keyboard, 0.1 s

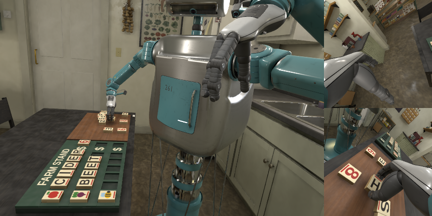R -285 437 1252, 0 100 0, 5 0 -100, 45, tips 15 18 124, 21 77 125, 4 78 125. L 118 51 344, 0 100 0, 73 0 68, 96, tips 15 12 123, 21 -106 124, 4 -106 125. Base. Camera 1234, 2 27 96, 100 -9 0

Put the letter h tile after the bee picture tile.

R> d5 r8 s20 q3 x15 thumb -1 -4 1 index 0 2 1 middle 0 2 0
